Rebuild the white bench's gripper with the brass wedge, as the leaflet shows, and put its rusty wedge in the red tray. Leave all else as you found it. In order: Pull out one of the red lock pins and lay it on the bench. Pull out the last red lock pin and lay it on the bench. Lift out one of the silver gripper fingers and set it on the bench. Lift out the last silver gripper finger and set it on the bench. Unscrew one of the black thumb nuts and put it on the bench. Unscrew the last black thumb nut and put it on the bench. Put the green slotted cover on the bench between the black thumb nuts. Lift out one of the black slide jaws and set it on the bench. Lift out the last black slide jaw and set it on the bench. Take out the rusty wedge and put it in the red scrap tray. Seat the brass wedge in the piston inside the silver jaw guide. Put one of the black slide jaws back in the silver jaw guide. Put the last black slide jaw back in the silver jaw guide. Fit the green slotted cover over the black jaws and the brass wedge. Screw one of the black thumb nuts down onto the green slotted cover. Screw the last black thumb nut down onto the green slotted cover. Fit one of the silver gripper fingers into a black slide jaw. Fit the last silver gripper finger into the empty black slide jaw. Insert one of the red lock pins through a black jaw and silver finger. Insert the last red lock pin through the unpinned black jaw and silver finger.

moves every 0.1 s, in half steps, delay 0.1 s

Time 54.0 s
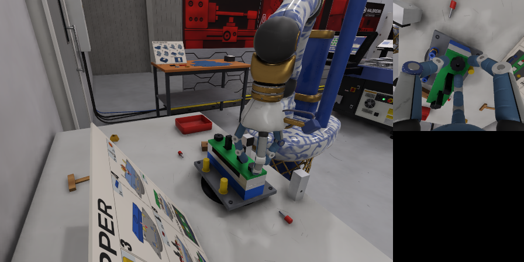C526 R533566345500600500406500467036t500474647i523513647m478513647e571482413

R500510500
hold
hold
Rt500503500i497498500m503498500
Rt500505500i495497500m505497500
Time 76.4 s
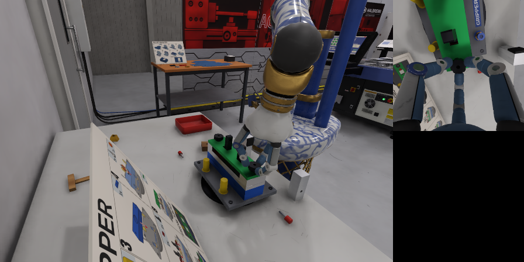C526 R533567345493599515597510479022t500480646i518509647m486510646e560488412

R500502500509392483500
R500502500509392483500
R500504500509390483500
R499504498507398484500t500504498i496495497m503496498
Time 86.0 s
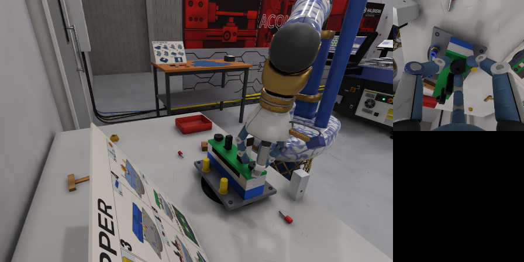C526 R533567345495599511403498474031t500477646i521512647m480512646e573486409

R498498504481484490500
R501498502487490494500
hold
R500500500
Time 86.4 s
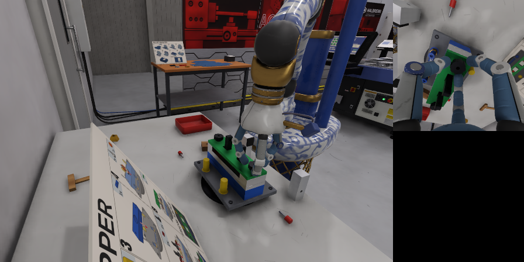C526 R533567345500600500406500467031t500477646i521512647m480512646e572483413

hold
hold
hold
Rt500505500i496498500m504498500
hold
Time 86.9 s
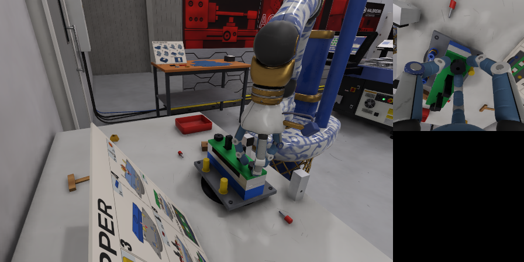C526 R533567345500600500406500467031t500477646i521512647m480512646e571482413

Rt500505500i495498500m504498500
Rt500499500i495498500m499500500
Ri496498500m499500500
Rt500503499i499499499m503498499
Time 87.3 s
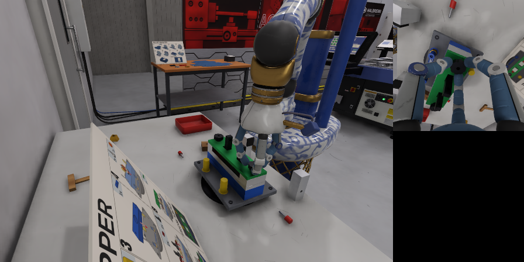C526 R533567345500600500406500467024t500479647i516509647m482510647e571482413

Rt500507498i495497497m507496497
Rt500506499i496498498m506497498
R500500500500480500500
R500500500500446500500t500504498
R500500500502420499500t500505498i495497498m506497498
R500500500502410499500
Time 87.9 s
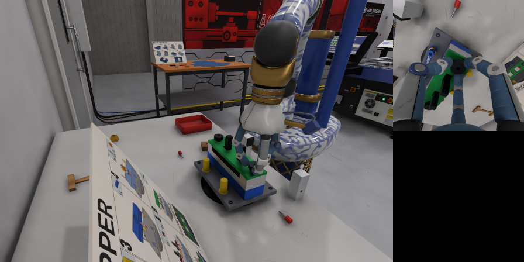C526 R533567345500600500413500451023t500480647i516510647m482510647e571482414

R499500498500410500500t500505498i495495497m507497497
R500500500500412500500t500506498i494495497m508497497
R500500500500412500500
R500500500500410500500t500506497
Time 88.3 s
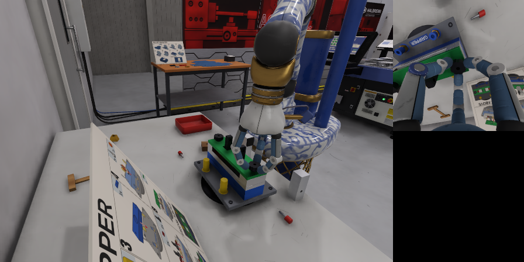C526 R533567345500600500468500405023t500480647i516509646m483510647e567482416

R500496500500430500500
R500492500502464499500i494497497
R500488500
R500486500t500505498m506497497
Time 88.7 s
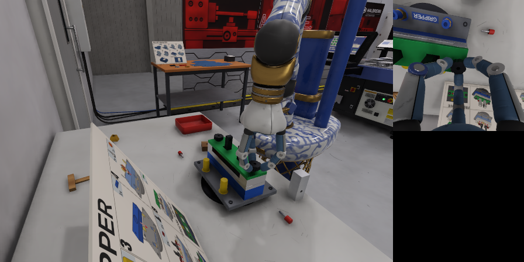C526 R533566345500600500508500400023t500481646i516509647m483510647e565482417

R500488500t500504499i495497498m505497498
hold
hold
Rm505498498
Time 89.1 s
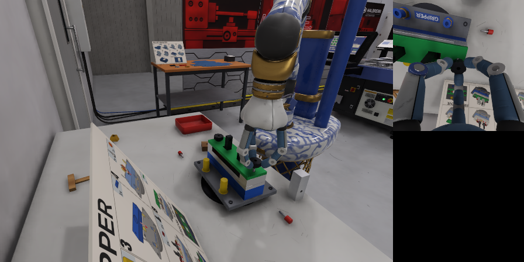C526 R533564345500600500509500400023t500480647i516509647m483511647e565482417

hold
hold
R500496500
R494484501500502500500
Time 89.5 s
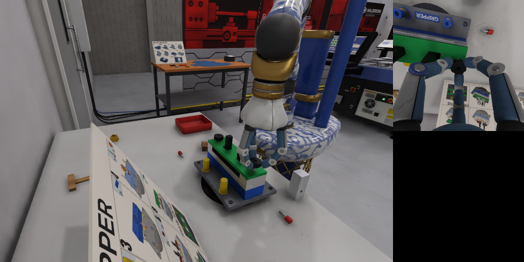C526 R533564345500600501508501400023t500481647i517510647m483511647e565482417

R486466504500504500500
R464462505498512501500
R432476509500524500500
R409496514499532498500
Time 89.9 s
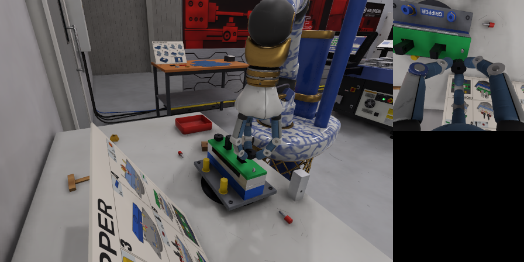C526 R528558346500600500502500400023t500481647i517510647m483511647e564482418

R402512515499534498500
R409526514498532501500
R416544511499528503500
R425560511500524500500i493497497m506497498
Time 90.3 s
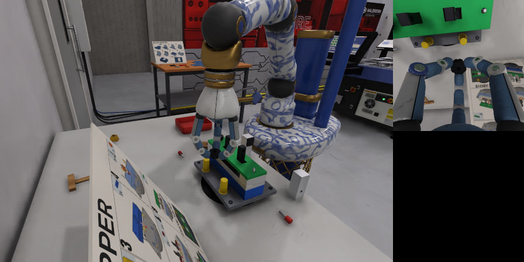C526 R506563349500600500476500403023t500481647i517510647m483511647e553490414

R434572510500522500500t501505498
R441578511498520501500t501506498i492496497m507496497
R448580509499518503500
R456574507499516503500
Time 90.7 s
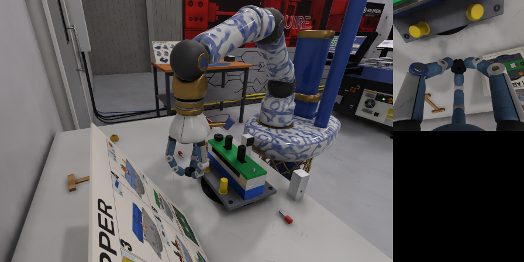C526 R494577350501600500463500407023t500481647i516510647m483511647e547496411

R471566503498510501500i493496497
R488550503498504501500
R497536502
R500526500
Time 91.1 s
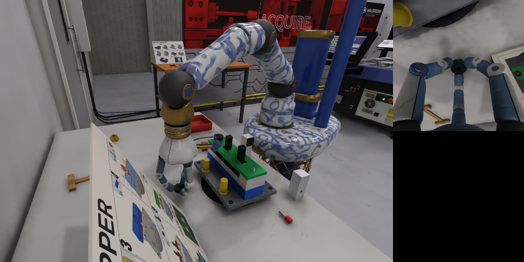C526 R489590351500600499457500410023t500481647i516510647m483511647e542503409

R500520500t500504499i495497498m505498498
R500512500
Rt500504498
Ri494497497m506497498
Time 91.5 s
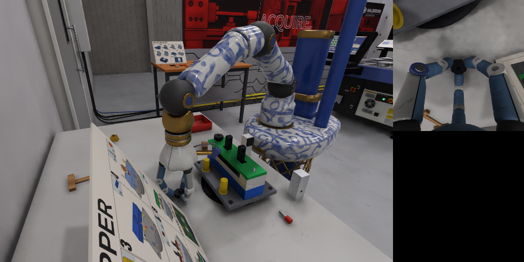C526 R489593351500600499458499409023t500481647i516510647m483511647e541505408

Ri493496497m507497497
Rt500505498
Rt500503499i497498499m504498499
Rt500500501i500500501m500500501
Rt500499500i501501500m499501500
Rt500498500i501501500m499501500
Rt500498499i502501499m498501499
Rt500497500i503501500m497501500
Rt500495500i505502500m496502500
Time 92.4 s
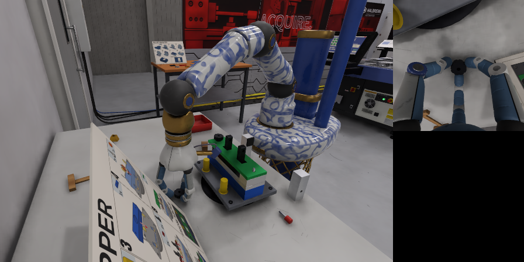C526 R489593351500600499458499409029t500478647i518511647m480513647e541505408

Rm497501500
hold
hold
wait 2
R500494500
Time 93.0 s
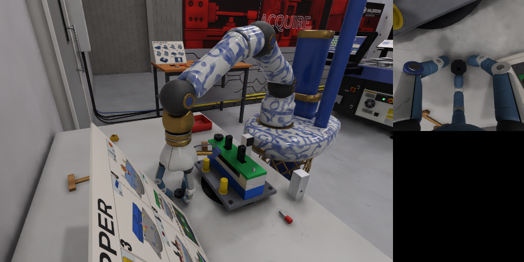C526 R489593351500600499458499409036t500474647i522513647m477514647e541505408

R500488500
R500480500
R500474500
R505462504
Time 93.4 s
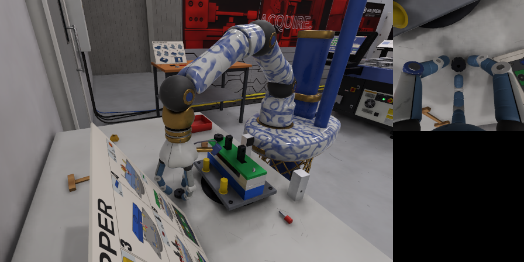C526 R489590351500600499458499409036t500474647i522513647m477514647e542504408

R512444514500498500500
R521424525500494500500
R530410536502492499500e538438534
R539406544502490499500
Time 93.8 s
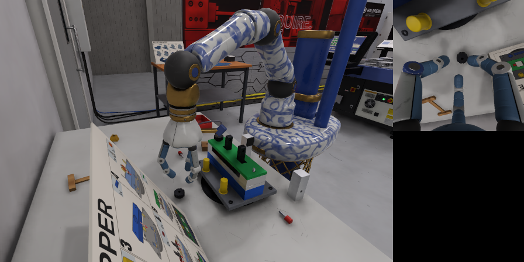C526 R493575356500600499461499408036t500474647i522513647m477514647e547493414

R545410550502488499500
R553426560502484499500
R562446571502482499500
R568468578502482499500
